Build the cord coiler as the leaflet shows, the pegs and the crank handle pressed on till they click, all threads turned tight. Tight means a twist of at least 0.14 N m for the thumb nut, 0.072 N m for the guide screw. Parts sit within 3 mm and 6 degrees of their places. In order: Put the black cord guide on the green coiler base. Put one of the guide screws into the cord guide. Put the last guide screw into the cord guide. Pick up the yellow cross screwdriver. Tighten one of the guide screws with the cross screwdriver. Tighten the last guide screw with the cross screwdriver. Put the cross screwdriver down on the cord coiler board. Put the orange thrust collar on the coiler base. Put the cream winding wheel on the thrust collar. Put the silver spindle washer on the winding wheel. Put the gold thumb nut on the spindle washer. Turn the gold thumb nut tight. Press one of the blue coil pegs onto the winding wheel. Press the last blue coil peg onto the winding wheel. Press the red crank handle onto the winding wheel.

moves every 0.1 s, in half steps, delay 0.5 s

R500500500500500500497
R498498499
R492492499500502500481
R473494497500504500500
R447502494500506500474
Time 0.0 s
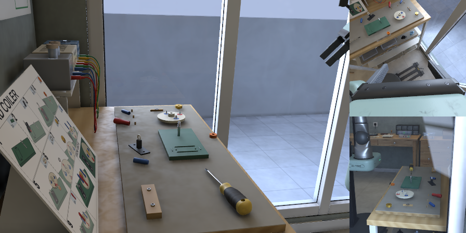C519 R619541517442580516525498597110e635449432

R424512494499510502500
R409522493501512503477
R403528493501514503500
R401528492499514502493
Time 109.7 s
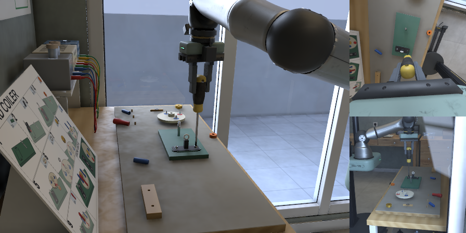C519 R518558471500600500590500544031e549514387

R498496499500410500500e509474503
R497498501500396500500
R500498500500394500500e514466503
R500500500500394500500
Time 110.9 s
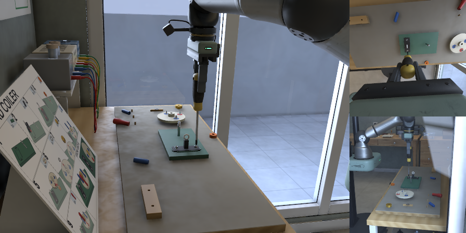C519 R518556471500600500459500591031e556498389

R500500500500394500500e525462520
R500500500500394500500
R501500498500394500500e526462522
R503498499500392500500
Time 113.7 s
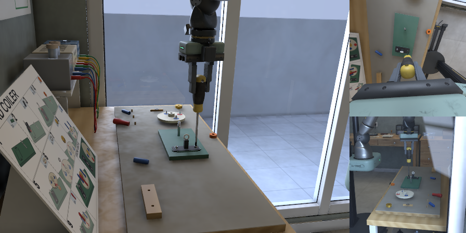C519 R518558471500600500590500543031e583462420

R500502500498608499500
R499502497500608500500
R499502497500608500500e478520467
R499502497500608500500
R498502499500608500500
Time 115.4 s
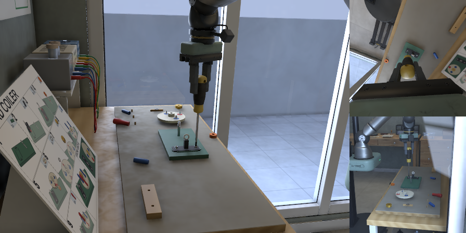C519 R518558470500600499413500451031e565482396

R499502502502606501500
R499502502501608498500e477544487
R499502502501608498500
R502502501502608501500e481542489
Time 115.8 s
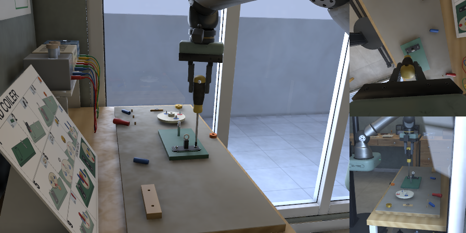C519 R518558470500600499405500532031e560490391

R502502501502608501500
R502502501501606498500e485536495
R501502503501606498500
R502502501500608500500e484538496
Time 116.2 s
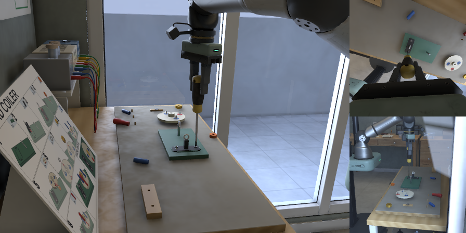C519 R518558471500600499460501592031e555499389

R502502501500608500500
R501502498501600498500e487534500
R501502498501562498500
hold
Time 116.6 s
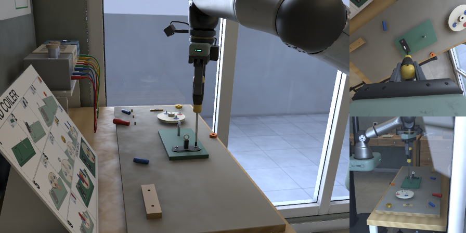C519 R518558471500600500541500591031e552507387

hold
hold
R500496500498494499500
R499492502498482499500
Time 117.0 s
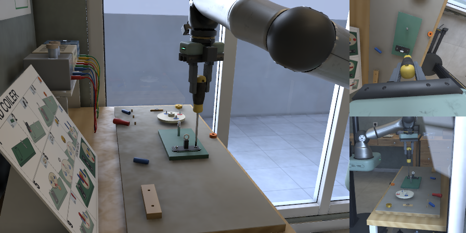C519 R518558471500600500590500545031e549514387

R500492500500446500500e506482502
R500496500500410500500e511474500
R500498500500396500500
R499498502500394500500e515466501
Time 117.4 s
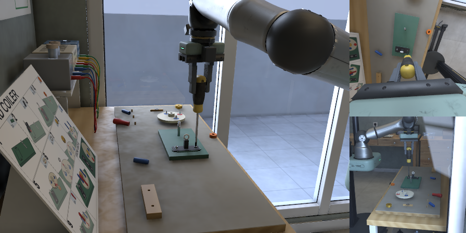C519 R518558471500600500589500545031e549513387

R498498499500394500500
R498500499500394500500e516466504
R500500500500394500500
R500500500500394500500e517464506
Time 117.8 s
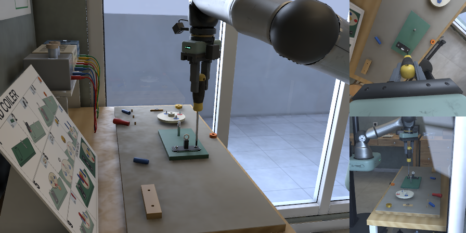C519 R518557471500600500549500587031e551508387

R500498500499392502500
R501498498500392500500e520462509
R501498498500394500500
R499500497500394500500e522462514
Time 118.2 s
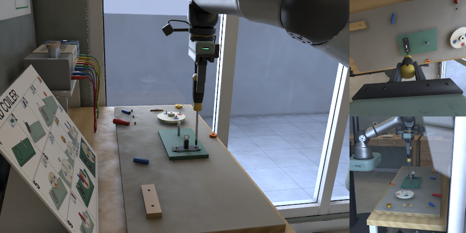C519 R518557471500600500469500595031e555500388

R502500501500394500500
R501500498500394500500e523460519
R500498500500394500500
R500500500500394500500e525462524
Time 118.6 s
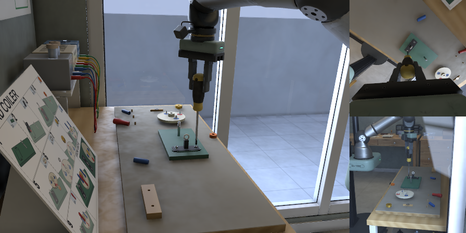C519 R518557470500600500409500541031e559491390

R500498500500394500500
R501498498500392500500e527466525
R502498501500392500500
R502500501500394500500
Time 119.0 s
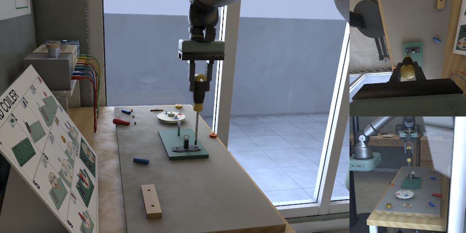C519 R518557470500600500408500460031e565482395

R502500501500394500500e525472530
R500500500500394500500
R500498500500394500500e523476530
R502498501500394500500
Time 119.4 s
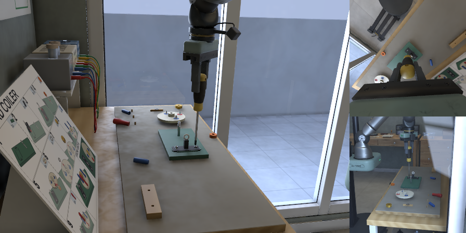C519 R518557470500600500468500405031e571474401

R500500500500394500500
R499500502499394502500e520484528
R500498500499392502500
R500498500500392500500
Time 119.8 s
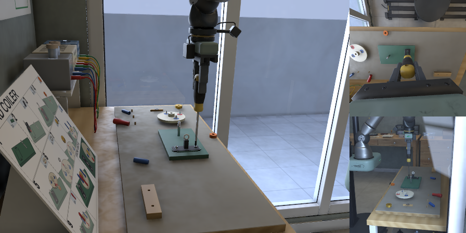C519 R518556471500600500548500412031e576468408

R501498503500394500500e514488526
R499500502500402500500
R498504499500440500500
R500506500499480502500
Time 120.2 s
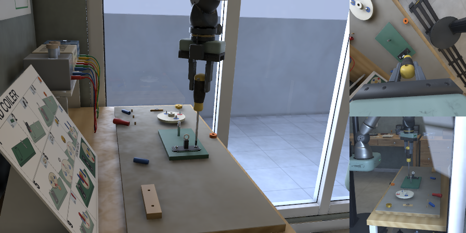C519 R518557470500600500597500477031e581464415

R501506498
R500506500
hold
hold
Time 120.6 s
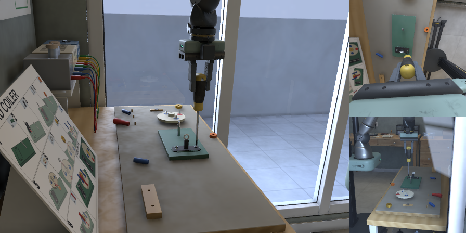C519 R518557471500600500591500542031e583462420

hold
R500502500500546500500
R501502498500594500500e484512473
R501502498500608500500
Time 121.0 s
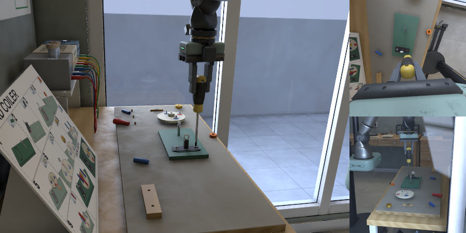C519 R518558471500600500590500544031e583462420

R501502498500608500500
R500502500500610500500e479516469
R499502497500610500500
R499502497501608498500e474522465
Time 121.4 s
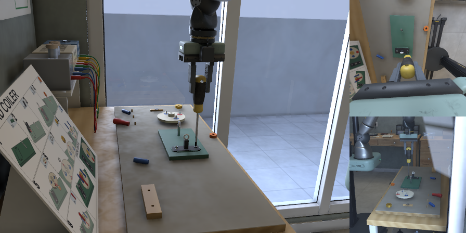C519 R518558471500600500600500510031e582463418

R498502499500608500500
R498502499500608500500e474526465
R498502499500608500500
R498502499500608500500e472532465
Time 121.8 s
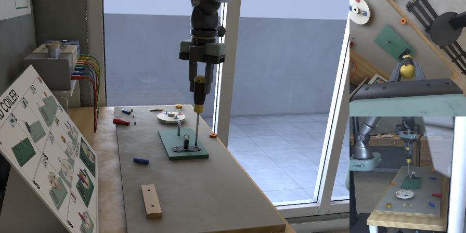C519 R518558471500600500573500432031e578466411

R498502499500608500500
R496502499502608501500
R498502499502608501500e471540468
R497502501500608500500
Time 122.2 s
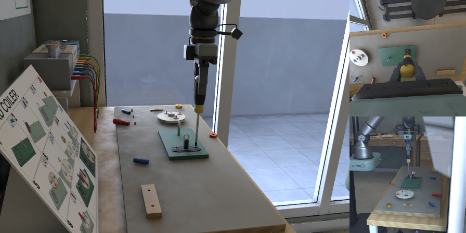C519 R518558470500600500499500400031e573472404

R497502501500606500500e472542473
R499502502502606501500
R498502499502608501500
R499502502502608501500e476544479
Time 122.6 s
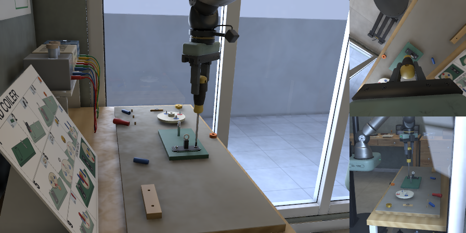C519 R518558470500600500425500434031e567479397

R499502502500608500500
R499502502501608498500e476544485
R499502502503608499500
R502502501503608499500e481542489
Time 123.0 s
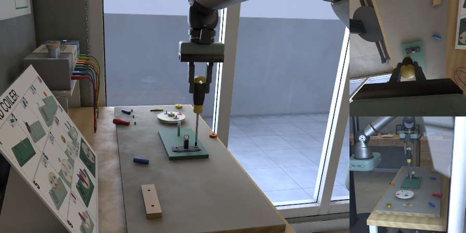C519 R518558470500600500401500511031e561488392

R502502501500608500500
R502502501500608500500e481542493
R502502501501608498500
R502502501501608498500e484538496
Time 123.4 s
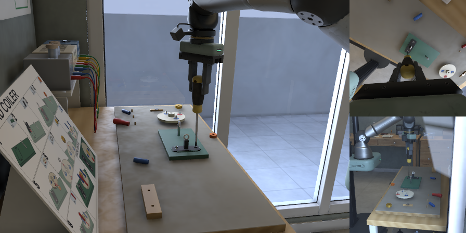C519 R517558471500600500442500581031e556497389

R502502501500606500500
R502502501500606500500e485536499
R500502500500600500500
R500502500500562500500
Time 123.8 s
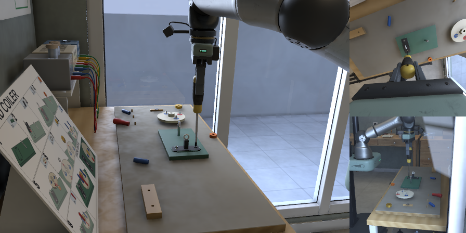C519 R518558471500600500522500598031e552506387

R500502500500520500500
hold
hold
R500496500500494500500
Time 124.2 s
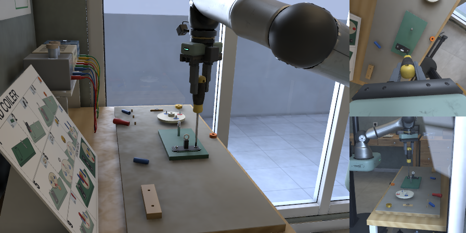C519 R518558471500600500586500552031e549513387

R500490500500482500500
R500492500500448500500e504486501
R498496499500416500500e508478501
R498500499500404500500
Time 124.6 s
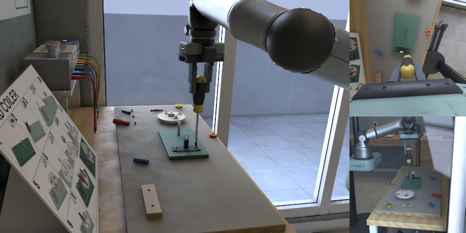C519 R518558471500600500590500543031e549513387

R500500500500402500500e512470502
R500500500500400500500
R498498499500400500500e514468503
R500498500500400500500
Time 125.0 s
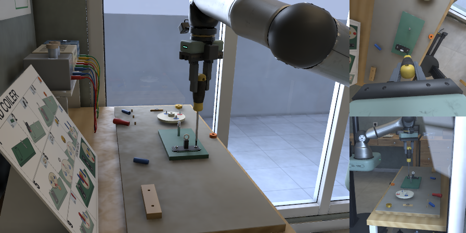C519 R518557471500600500567500574031e550510387

R500500500500402500500e517466506
R500498500500402500500
R498498499500400500500e518466509
R500500500500400500500
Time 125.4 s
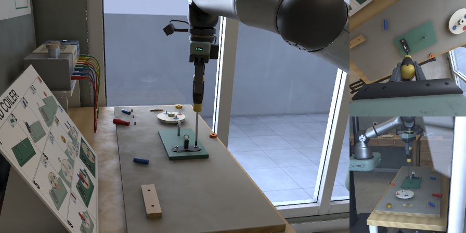C519 R518557471500600500497500600031e553503388

R501500498500402500500e520464509
R501498498500402500500
R501500498500400500500e522462514
R502500501500400500500
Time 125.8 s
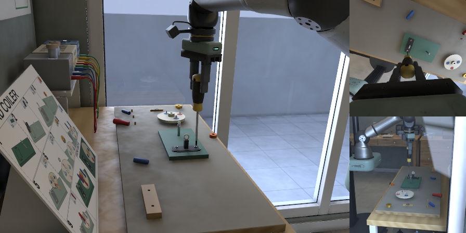C519 R518557471500600500428500569031e557495389

R500500500500408500500e521468518
R500502500500444500500
R501504498500482500500
R500506500
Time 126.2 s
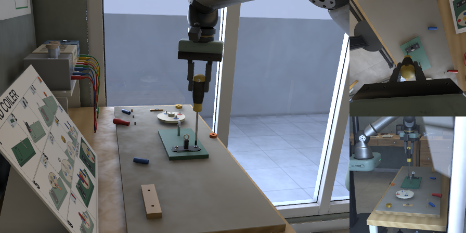C519 R518557470500600500400500499031e562486392

R500506500
hold
hold
R499502502502534501500
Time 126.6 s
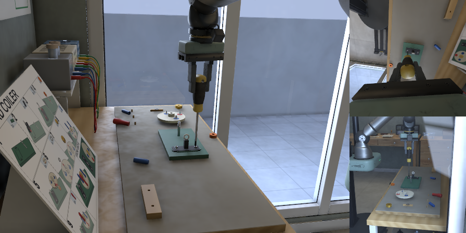C519 R518557470500600500410500456031e565482395

R499502502502570501500e481528482
R497502501502580501500
R497502501503582499500
R499502502502582501500e480536484
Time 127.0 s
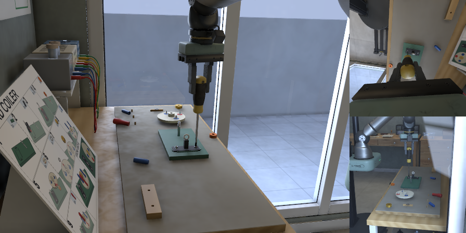C519 R518558470500600500410500456031e565482395

R499502502502576501500
R499502502502548501500
hold
R499502502502506501500
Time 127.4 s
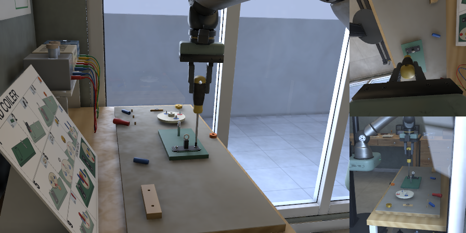C519 R518558470500600500401500511031e561488392

hold
hold
R500494500502496501500
R500488500502484501500
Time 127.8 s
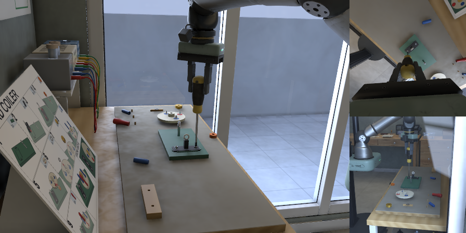C519 R518558470500600500411500545031e559492390

R502486501500450500500e513480507
R503494499500416500500e519468513
R501498498500402500500
R501496498500398500500e525462520
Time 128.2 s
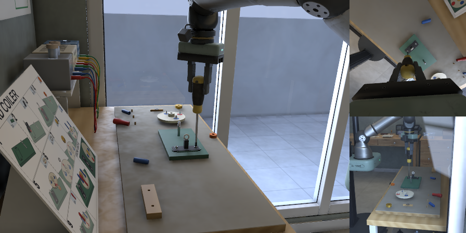C519 R518558470500600500410500544031e559492390

R500498500500398500500
R502498501500398500500e524464523
R502496501500398500500
R500498500500400500500
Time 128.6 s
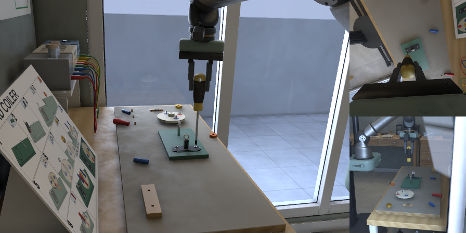C519 R518556470500600500400500490031e563485393

R502498501500400500500e524470528
R502498501500398500500
R500498500500398500500
R499496502500398500500e523476530
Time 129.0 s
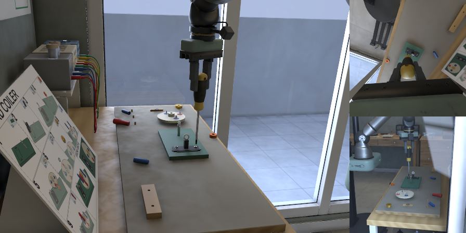C519 R518556470500600500437500422031e569477398

R500498500500400500500
R500498500500400500500
R501498503500398500500e520482528
R499498502500398500500
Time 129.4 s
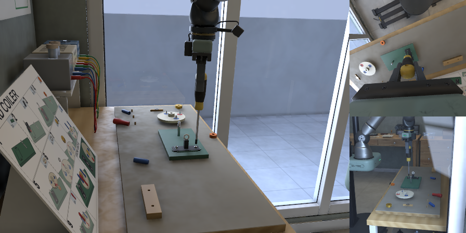C519 R518556470500600500511500401031e575470405

R500498500500400500500
R499496502499400502500e517486525
R500498500499400502500
R498498499500398500500
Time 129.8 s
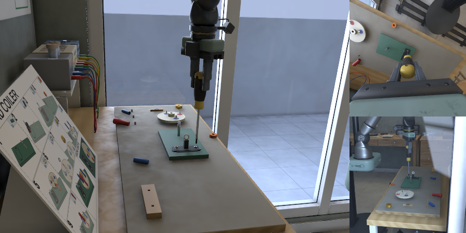C519 R518555471500600500579500438031e579465412

R499498502500398500500
R497498501500406500500
R492498504500442500500e508498526
R485498507
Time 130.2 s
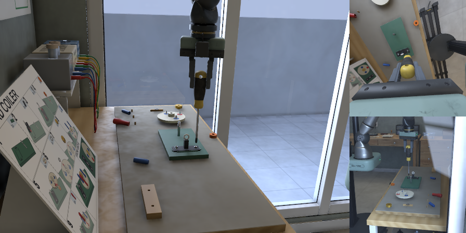C519 R518555471500600500599500512031e583462418

R473500511e486510521
R464500511
R462500505500500500500
R465500492
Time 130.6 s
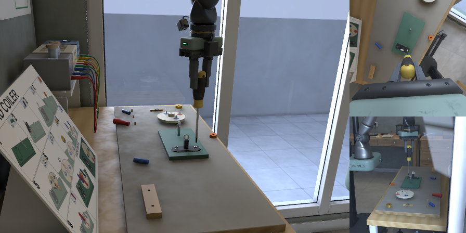C519 R517555471500600500572500569031e586461424

R471502479
R475502474
R483504481
R491508490
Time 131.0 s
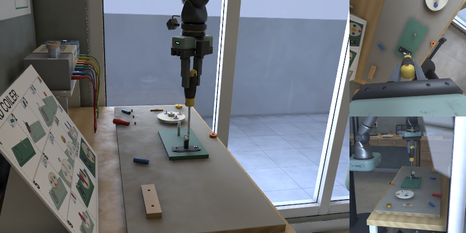C519 R510554473500600500572500570031e581464427

R498510495
R499510497
R500508500
hold
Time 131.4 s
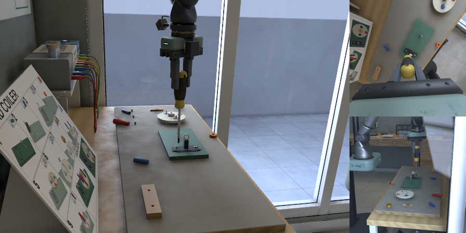C519 R505555469500600500571500570031e578466426

R500502500
hold
hold
R502502501500546500500
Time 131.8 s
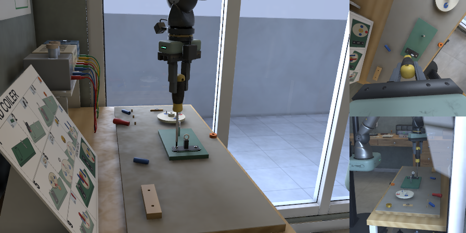C519 R504557468500600500572500570031e577467426

R502502501500592500500e490506475
R501502498500606500500
R501502498501608498500
R500502500500608500500
R500502500500608500500e485514469
R501502498500608500500
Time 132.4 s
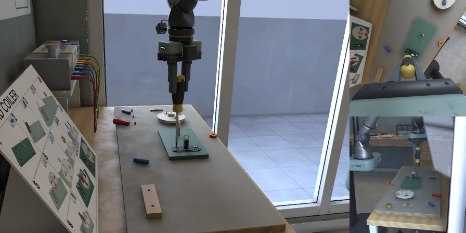C519 R504557468500600500586500550031e577467423

R499502497501608498500
R501502498500608500500e482516468
R501502498500608500500
R499502497501608498500
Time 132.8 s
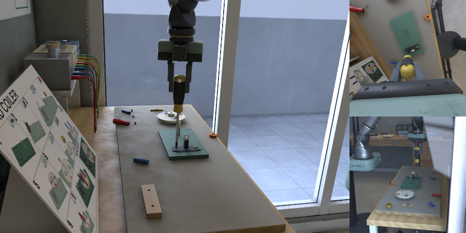C519 R505557468500600500595500470031e574469418

R498502499500608500500e479524469
R500502500500608500500
R498502499500608500500
R498502499500608500500e478530471
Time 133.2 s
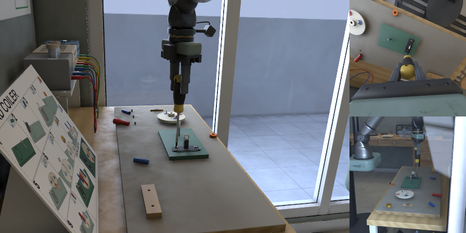C519 R505557468500600500541500409031e570472411

R498502499500608500500
R498502499501606498500
R499502502500606500500e477534475
R499502502500608500500
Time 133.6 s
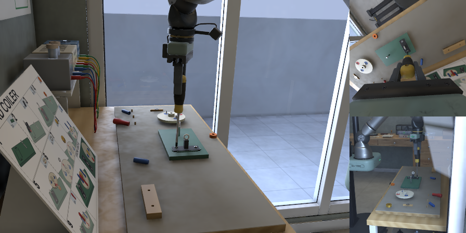C519 R505557468500600500460500409031e566477405

R498502499501608498500
R499502502501608498500e480536480
R500502500500608500500
R500502500501608498500
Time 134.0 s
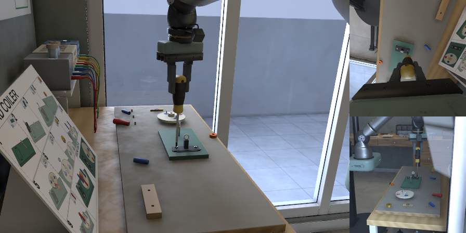C519 R504557468500600500405500468031e562484399

R499502502501608498500e482538485
R501502503500608500500
R502502501500608500500e483536488
R502502501501606498500
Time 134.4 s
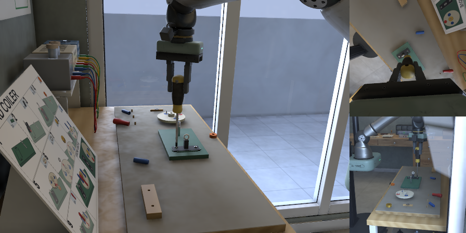C519 R504557468500600500413500550031e557492395

R500502500501606498500
R502502501500608500500e486534493
R502502501500600500500
R500502500501562498500
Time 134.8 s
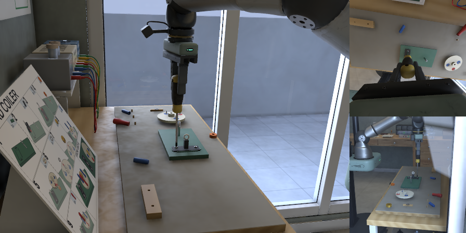C519 R504557468499600500479500598031e554499392

hold
hold
hold
R500496500500494500500
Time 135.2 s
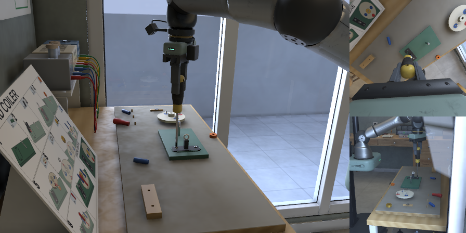C519 R504557468500600500558500582031e551506391

R500490500500482500500
R500490500500446500500e505484504
R499496502500410500500e509478505
R498500499500396500500
